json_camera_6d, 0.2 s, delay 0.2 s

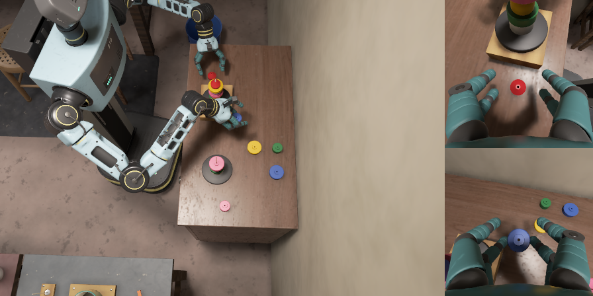R 60 -117 1293, 67 12 73, 19 92 -33, 56, tips 19 -36 131, 19 36 131, -19 25 133, -19 -26 133. L -46 -327 1460, 13 82 55, -98 19 -6, 72, tips 19 44 131, 19 -44 131, -19 -44 131, -19 44 131. Base. Camera 1332, -1 -33 -94
{"right": {"position": [0.060, -0.117, 1.293], "rotation": [0.719, -0.362, -0.593, 0.192, 0.924, -0.331], "gripper": 0.056, "thumb": [0.019, -0.036, 0.131], "index": [0.019, 0.036, 0.131], "middle": [-0.019, 0.025, 0.133], "ring": [-0.019, -0.026, 0.133]}, "left": {"position": [-0.046, -0.327, 1.460], "rotation": [0.155, 0.532, -0.832, -0.979, 0.193, -0.059], "gripper": 0.072, "thumb": [0.019, 0.044, 0.131], "index": [0.019, -0.044, 0.131], "middle": [-0.019, -0.044, 0.131], "ring": [-0.019, 0.044, 0.131]}, "base": [0.000, 0.000, 0.000]}

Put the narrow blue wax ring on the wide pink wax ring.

{"right": {"position": [-0.001, -0.054, 1.215], "rotation": [0.736, -0.239, -0.633, 0.015, 0.941, -0.338], "gripper": 0.056, "thumb": [0.019, -0.037, 0.131], "index": [0.019, 0.036, 0.131], "middle": [-0.019, 0.017, 0.131], "ring": [-0.019, -0.017, 0.131]}, "left": {"position": [-0.047, -0.327, 1.460], "rotation": [0.156, 0.533, -0.832, -0.979, 0.194, -0.059], "gripper": 0.072, "thumb": [0.019, 0.044, 0.131], "index": [0.019, -0.045, 0.131], "middle": [-0.019, -0.044, 0.131], "ring": [-0.019, 0.045, 0.131]}, "base": [0.000, 0.000, 0.000]}
